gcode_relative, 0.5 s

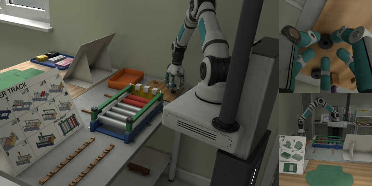R 460 -439 47, 0 0 -100, 97 -24 0, 39, tips 0 -28 147, 26 -9 146, 17 23 147, -16 22 146, -27 -8 146. Base. Camera -289 1046 756, 51 -75 -42, -81 -58 7

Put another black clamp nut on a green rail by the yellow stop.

G91 G1 X-0.3 Y-0.4 Z-20.9 A0.0 B0.0 C0.0 S39.3
